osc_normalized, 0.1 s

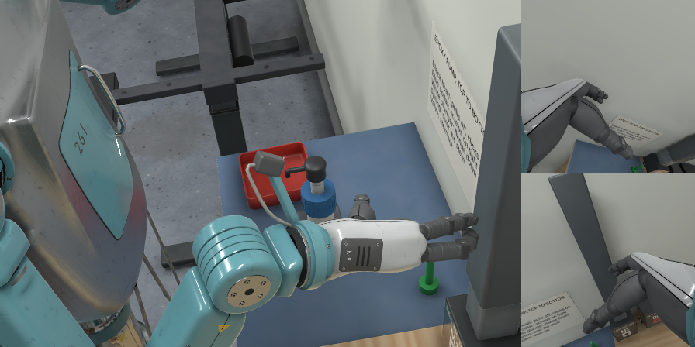R 483 -239 357, 51 70 -51, 83 -55 7, 96, tips 15 -12 123, 21 106 124, 4 106 125. L 503 307 399, 24 -92 -32, -95 -29 14, 96, tips 15 12 123, 21 -106 124, 4 -106 125. Camera 337 -719 955, -1 70 -72, 98 -12 -13

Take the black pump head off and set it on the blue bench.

[0.000, 0.000, 0.000, 0.000, 0.000, 0.000, -1.00, 0.000, 0.000, 0.000, -0.013, 0.000, 0.000, 0.000, -0.069, 0.006, 0.000, 0.000, 0.000, 0.000, 0.000, 0.000, -1.00, 0.000, 0.000, 0.000, 0.000, 0.000, 0.000, 0.000, 0.000, 0.000]
